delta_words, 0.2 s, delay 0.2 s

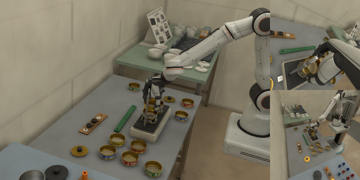R 161 775 1387, 2 100 -1, -40 1 92, 73, tips 21 18 176, 33 112 178, 9 113 178, -15 61 79, -31 60 72. Base. Camera 1688, 4 45 89, 100 -9 0

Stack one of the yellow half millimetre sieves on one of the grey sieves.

R left 2 down 15 away 1 tipaway 1 tipleft 1 close 15t502519498i499491499m500491498r500500500l501500500 B500500500
